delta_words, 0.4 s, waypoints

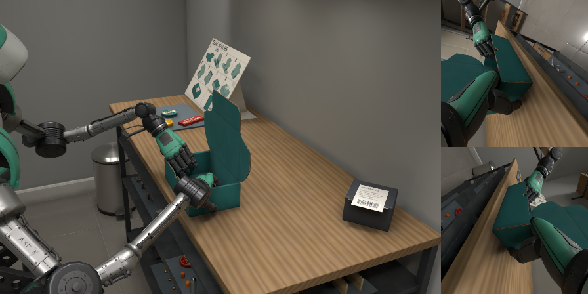R -15 649 1030, 48 79 38, -35 -23 91, 7, tips 12 34 124, 21 55 123, 4 57 124, -12 59 123, -27 63 109. L -113 652 1237, 45 87 18, -39 1 92, 24, tips 15 -34 125, 20 -81 125, 4 -64 126, -12 -65 121, -27 -91 109. Base. Camera 1452, 0 42 91, 100 -1 0

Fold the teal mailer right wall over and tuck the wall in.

R right 0 tipaway 1 close 7t499513496i500499500m500499500r500495498l498497500 L down 3 away 1 tipaway 0 close 7t500493499i500500501m500501500r500500500l500500500 B500500500
